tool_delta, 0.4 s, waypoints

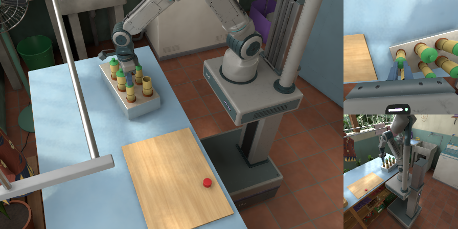R -175 910 1021, 1 100 0, -34 1 94, 14. Base. Camera 1896, 0 74 67, 100 0 0

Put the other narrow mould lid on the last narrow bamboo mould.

R500500503500500500514 B500500500
